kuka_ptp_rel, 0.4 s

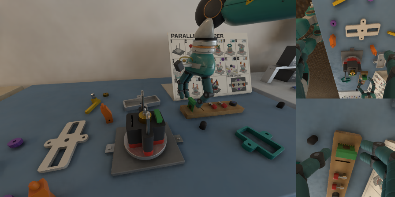R joints 75 58 -68 97 -98 84 -139, 482 -212 65, 0 0 -100, 97 24 0, 48, tips 0 -33 145, 12 32 146, -12 32 147. L joints 75 97 -54 128 -65 74 45, 344 254 225, 0 -30 -95, 100 -7 3, 126, tips 0 75 145, 12 -74 147, -12 -74 147. Torso joints 474. Base. Head -9 30. Camera 197 -15 250, 85 -14 -51, -16 -99 0

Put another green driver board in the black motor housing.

R: GRIP(30.3)
R: SET_thumb({thumb_x 0.0, thumb_y 8.2, thumb_z -0.9})
R: SET_index({index_x 0.0, index_y -7.0, index_z 0.1})
R: SET_middle({middle_x 0.0, middle_y -7.2, middle_z -0.8})
